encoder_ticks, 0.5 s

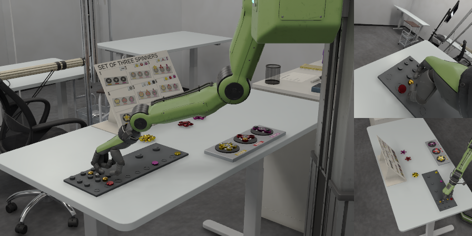R joints 9 9 65 -37 27, 525 -253 25, 5 12 -99, 92 -39 0, 8, tips 17 31 106, 18 63 108, 6 44 74, -10 40 66. Torso joints 907. Camera 283 1114 668, 2 -95 -32, -100 -2 0
2146,2154,2786,1629,2359,8,17,31,106,18,63,108,6,44,74,-10,40,66,907

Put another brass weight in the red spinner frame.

2173,2152,2722,1667,2354,7,17,32,106,18,61,108,6,44,74,-10,40,65,907
